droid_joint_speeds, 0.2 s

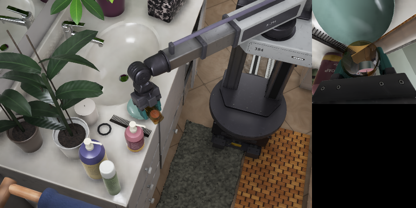R joints 42 118 118 18 -92 84, 557 -379 57, 18 25 -95, -82 58 0, 53. Torso joints 541. Base. Camera 1242 -103 1257, -51 -19 -84, -31 95 -2

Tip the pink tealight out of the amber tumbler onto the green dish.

[0.26, 0.013, 0.013, 0.90, -0.24, -0.18, 0.52, 0.000, 0.000, 0.000, 0.00]
